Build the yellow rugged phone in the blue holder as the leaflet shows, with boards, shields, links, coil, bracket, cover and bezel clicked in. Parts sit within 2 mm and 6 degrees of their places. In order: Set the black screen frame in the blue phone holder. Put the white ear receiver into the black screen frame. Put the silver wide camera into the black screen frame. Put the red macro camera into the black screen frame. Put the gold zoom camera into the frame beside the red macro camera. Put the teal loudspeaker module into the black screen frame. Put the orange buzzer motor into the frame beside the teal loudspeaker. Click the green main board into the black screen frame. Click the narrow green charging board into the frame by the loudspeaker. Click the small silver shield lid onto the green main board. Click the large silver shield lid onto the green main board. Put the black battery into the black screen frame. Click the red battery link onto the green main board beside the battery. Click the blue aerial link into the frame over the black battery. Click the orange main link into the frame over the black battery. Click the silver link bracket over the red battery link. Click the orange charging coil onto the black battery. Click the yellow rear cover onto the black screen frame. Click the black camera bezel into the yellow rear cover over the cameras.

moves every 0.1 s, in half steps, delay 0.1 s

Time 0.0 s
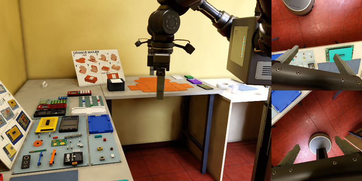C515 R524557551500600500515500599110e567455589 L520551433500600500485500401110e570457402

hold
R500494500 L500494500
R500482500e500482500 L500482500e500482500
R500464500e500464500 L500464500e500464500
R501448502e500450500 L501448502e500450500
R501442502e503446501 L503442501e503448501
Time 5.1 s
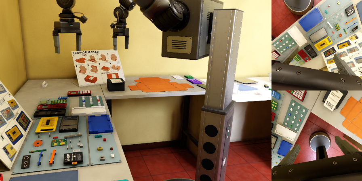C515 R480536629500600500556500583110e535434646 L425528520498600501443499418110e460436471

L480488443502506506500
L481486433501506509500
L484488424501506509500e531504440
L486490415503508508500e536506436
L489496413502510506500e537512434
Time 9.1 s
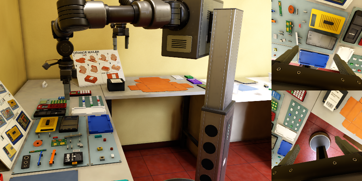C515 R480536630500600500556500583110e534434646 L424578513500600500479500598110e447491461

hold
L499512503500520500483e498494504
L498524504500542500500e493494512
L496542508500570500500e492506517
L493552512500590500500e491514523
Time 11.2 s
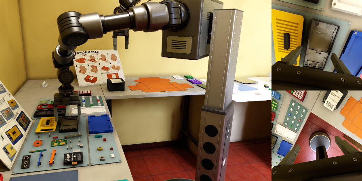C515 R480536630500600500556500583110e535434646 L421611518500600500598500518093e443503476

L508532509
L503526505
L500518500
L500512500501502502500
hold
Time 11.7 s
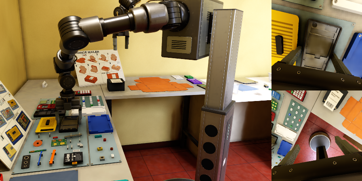C515 R480536630500600500556500583110e535434646 L422617520500600500598500518093e443507478

hold
L502504499
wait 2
L502498499
L502494499500500500460
L500494500500500500460
L500496500500500500460
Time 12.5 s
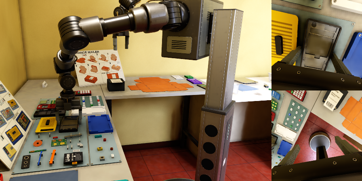C515 R480536629500600500556500583110e535434646 L422616519500600500598500518093e443506478

L500498500498500501460
L500496500498500501490
L501480502500500500490
L506462501500500500490
L528448502500498500500
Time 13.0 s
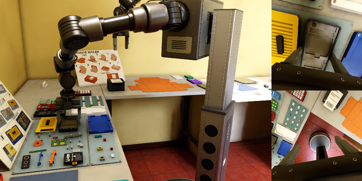C515 R480536630500600500556500583110e535434646 L422614520500600500598500518084e443504476

L558450504e504470473
L589466507501498497500e504478478
L612486508499498496500e504496485
L621500507499496496500
L615504509
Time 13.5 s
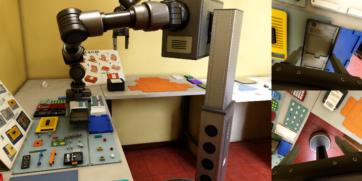C515 R480536629500600500556500583110e535434646 L440606521501600500598499519084e444501472

L598508508501498497500
L577518506498498497500
L541526503
L516530501
L502520499
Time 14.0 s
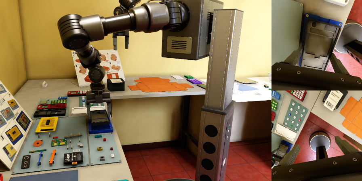C515 R480536630500600500556500583110e535434646 L459610523502600499598498521084e444507474

hold
L500500500
hold
hold
hold
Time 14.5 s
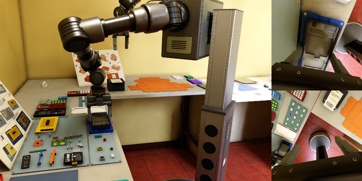C515 R480536629500600500556500583110e535434646 L459612522503600499598498521084e444507474

L500500500
L500502500
L500504500
L500504500
L500504500
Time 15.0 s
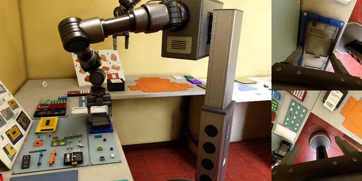C515 R480536629500600500556500583110e535434646 L459612522503600499598498521084e444508474

L498506501
L497504502
L495502503
L495500503
hold
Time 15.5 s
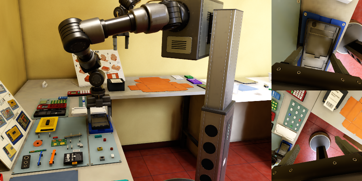C515 R480536629500600500556500583110e535434646 L458613523503600499598498521084e444508475

L497502502501500502500
L498506501502500503500
L498508501503500505500
L500506500502500506514
L500504500
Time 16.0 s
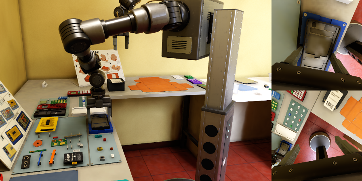C515 R480536629500600500556500583110e535434646 L458615523501600500598499521084e444509474

hold
hold
L502498499
L502492499
L502482499
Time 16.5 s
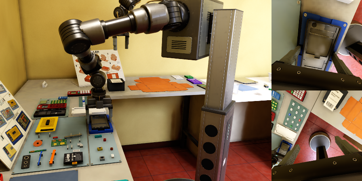C515 R480536630500600500556500583110e535434646 L458615523499600500598501521098e444509474

L500474500
L500470500
L501480502
hold
hold
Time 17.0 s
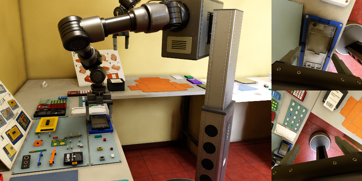C515 R480536630500600500556500583110e535434646 L458610523499600500598501521098e444507473

hold
L503486486500500500460
L509474467500500500460e508476466
L520476430500500500460
L529490398500502500460
L537500373500502500460
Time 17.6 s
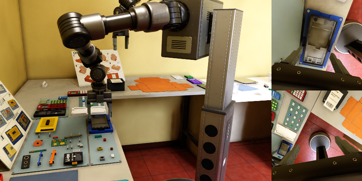C515 R480536630500600500556500583110e535434646 L460606514499600500598501521071e449503461

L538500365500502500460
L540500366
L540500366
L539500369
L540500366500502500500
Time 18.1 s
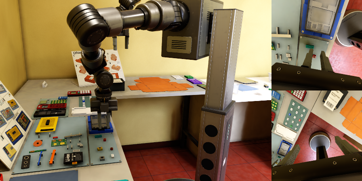C515 R480536629500600500556500583110e535434646 L470606482499600500598501520024e471496431

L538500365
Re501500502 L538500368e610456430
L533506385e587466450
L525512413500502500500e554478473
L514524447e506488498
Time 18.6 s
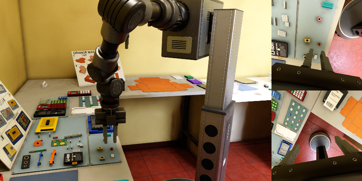C515 R480536629500600500556500583110e535434646 L479607452499600500598501519024e494486417

L506532477e476502511
L499526496e472510512
Le487504506
hold
hold
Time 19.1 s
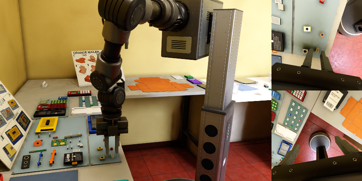C515 R480536630500600500556500583110e535434646 L480612447500600500598500518024e490487418

hold
L501500502
L500502500500500500494
L500510500
L501518502
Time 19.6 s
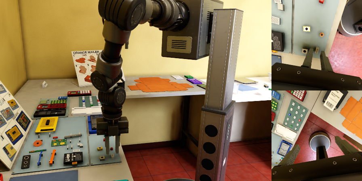C515 R480536630500600500556500583110e535434646 L480612447500600500598500518024e490487418

L501518502
L500514500
Le487502506
hold
hold
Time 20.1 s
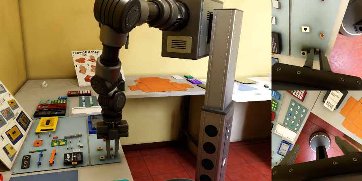C515 R480536630500600500556500583110e535434646 L480615447500600500598500518018e486488420

L501500502500500500482
hold
hold
hold
hold
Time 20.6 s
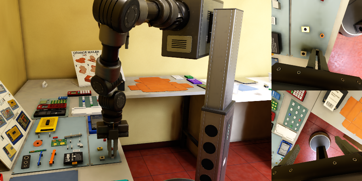C515 R480536629500600500556500583110e534434646 L480615447500600500598500518008e486488420

hold
L500474500
L497452509
L483446543498500504500
L466462581495498506500
L450480614492498510500
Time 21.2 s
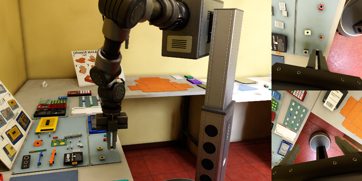C515 R480536629500600500556500583110e534434646 L477607454497600499598503518008e488486419

L440494625491498511500
L441500630492498513500
L441500630492498513500
L445498629492498513500
L446500627491498511500
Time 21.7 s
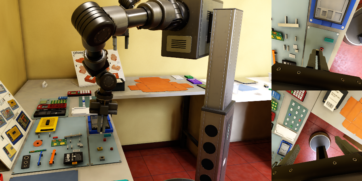C515 R480536629500600500556500583110e534434646 L463606485488599492597514519008e463501440

L450504614492498510500
L457510593494498509500
L475522556495498506500
L489530527498498504500
L501524504
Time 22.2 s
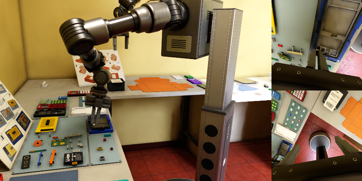C515 R480536630500600500556500583110e534434646 L454610504482597487596521520008e449510464

hold
hold
hold
hold
L500502500
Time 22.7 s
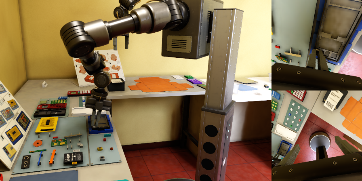C515 R480536630500600500556500583110e535434646 L454611504481597487596521520008e449511464

L500504500
L500506500
L500506500500502500500
L500506500
L500504500
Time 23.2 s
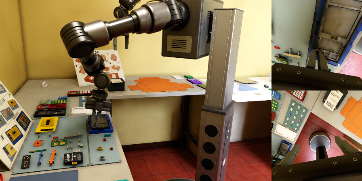C515 R480536630500600500556500583110e534434646 L454612504481597487596521519008e449512464

L502502503
L503502505
L505502504
L503502505500500500510
L503502505502500499506
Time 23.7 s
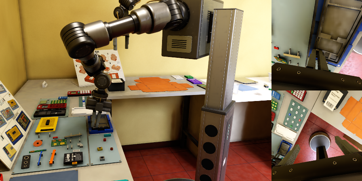C515 R480536629500600500556500583110e534434646 L455613505481597487596521520008e449512465

hold
hold
L501500502500500500508
L500496500502500496500
L500490500506500491500
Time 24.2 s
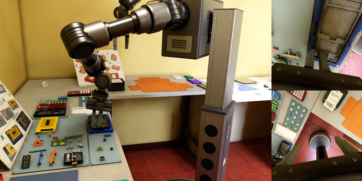C515 R480536630500600500556500583110e535434646 L455613505482598488596520520016e449512465

L500488500510500483500
L502490499514500478500
L500492500516500477500
L498492501515500480500
hold
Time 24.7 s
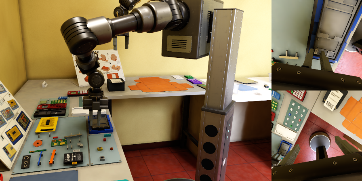C515 R480536629500600500556500583110e535434646 L455610505498600498598502521022e453507455

L500496500504500495500
hold
hold
hold
L504486488500500500503
L509474470
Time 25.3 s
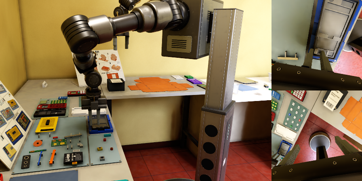C515 R480536630500600500556500583110e534434646 L455610505500600500598500521022e454506453

L517474433
L528488399500498500500
L535498374
L535500367
L534500365
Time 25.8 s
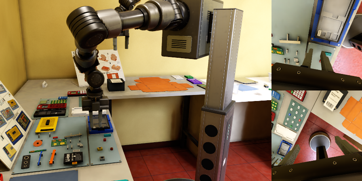C515 R480536629500600500556500583110e534434646 L460606484500600500598500522025e468497434

L533500368e591448424
L535500370500498500500e589450435
L533500371e584456445
L529504386
L523512407
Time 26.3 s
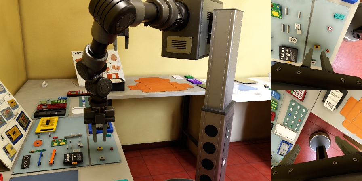C515 R480536630500600500556500583110e535434646 L468606453500600500597500523025e489486419

L513522445
L506530474
L501524494
hold
hold
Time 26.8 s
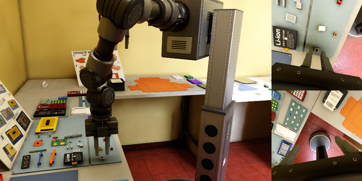C515 R480536630500600500556500583110e535434646 L471612442500600500597500522025e489486419

hold
hold
hold
L499500503
L499498503
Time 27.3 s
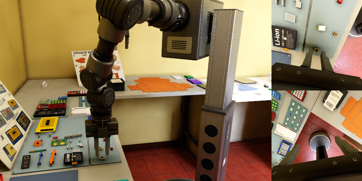C515 R480536629500600500556500583110e535434646 L471611442500600500597500523025e489486419

hold
hold
L500500500
hold
L500502500
L500510500
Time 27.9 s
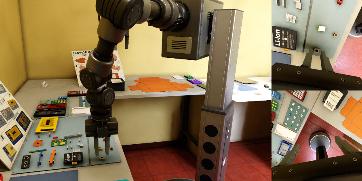C515 R480536629500600500556500583110e535434646 L471611443500600500597500523025e488486419

L500518500
L500518500
L501514502
hold
hold
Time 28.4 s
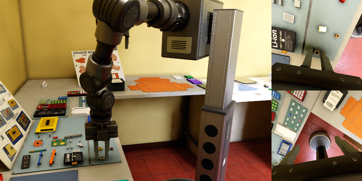C515 R480536629500600500556500583110e535434646 L471615443500600500597500523025e486488420

hold
L500500500500500500475
hold
L500500500
hold
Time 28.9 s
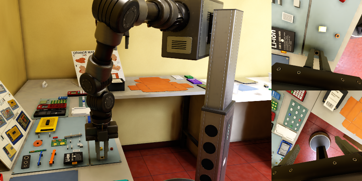C515 R480536630500600500556500583110e535434646 L471615443500600500597500523016e486488420

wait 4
L502500499
hold
hold
L499476503
L499452513
L498448550499500498500
L498466593497502495500
L496484629495502493500
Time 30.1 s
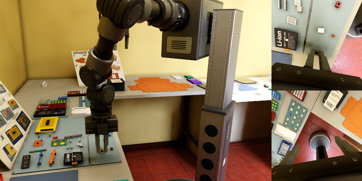C515 R480536629500600500556500583110e535434646 L471607448501600500597499523016e487486420

L491494639494502492500
L491500642494500492500
L492500641494500492500e393562592
L495500642495502493500e394558611
L494498637495502493500e400550624
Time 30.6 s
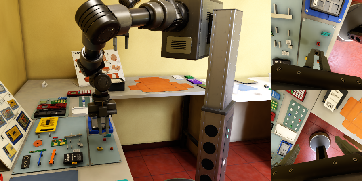C515 R480536629500600500556500583110e535434646 L469606482507600496597494522016e464500439

L496502626495500493500e417544622
L496508607497500495500
L497520570498500497500
L499530534
L501524509
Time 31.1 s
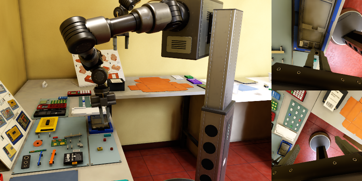C515 R480536630500600500556500583110e535434646 L468609507511599492597491521016e450509461

hold
L501500497
hold
hold
L500502500
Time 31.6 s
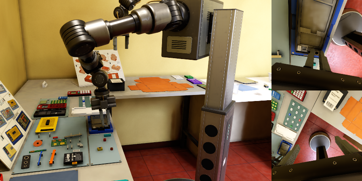C515 R480536630500600500556500583110e535434646 L468611507511599493597491521016e450510461

L500504500
L500506500
L500504500
L500504500
L500504500
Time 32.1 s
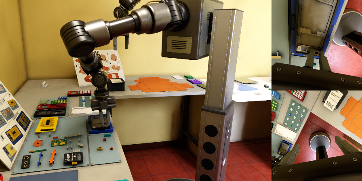C515 R480536630500600500556500583110e535434646 L468612507511599493597491521016e450511462

L498504501
L497502502
L495502503
L495502503500500500510
L497500502500500500506
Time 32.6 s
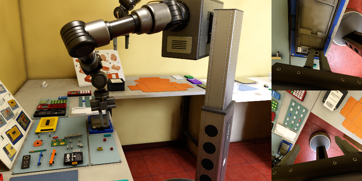C515 R480536630500600500556500583110e535434646 L467612508511599493597490521016e450511462

hold
L500500500
L500500500501500502507
L502494499503500505500
L500486500507500510500
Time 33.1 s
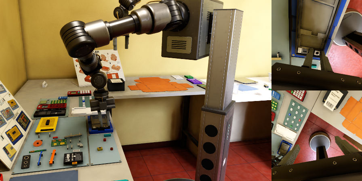C515 R480536630500600500556500583110e535434646 L467612508511599493597491521029e450511461

L502486499510500515500
L500490500511500517500
L502494499508500512500
hold
hold
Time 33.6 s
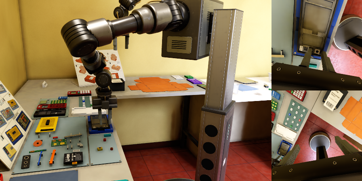C515 R480536629500600500556500583110e535434646 L467610508500600500598500521030e453510456

hold
L502486492500500500493
L503474479500502500500
L506476448500508500500
L507488418500512500500
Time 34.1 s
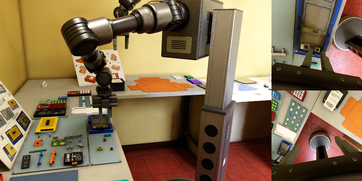C515 R480536630500600500556500583110e535434646 L467607505500600500598500520023e455507451

L509498397500514500500
L510500391500514500500
L510508408500512500500
L506516428500510500500
L501524463
